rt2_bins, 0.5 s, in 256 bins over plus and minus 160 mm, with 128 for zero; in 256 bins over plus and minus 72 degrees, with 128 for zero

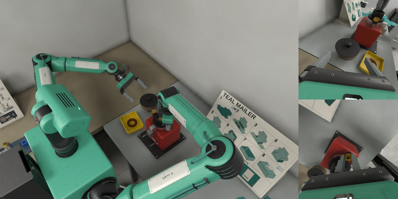R 487 -33 179, 0 0 -100, -72 -69 0, 21. L 525 283 105, 27 -81 -52, -95 -31 0, 110. Base. Camera 62 -536 1142, 36 55 -76, 80 -59 -5

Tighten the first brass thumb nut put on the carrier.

0 129 128 134 128 128 74 254 129 128 127 127 128 130 0 128 128 128
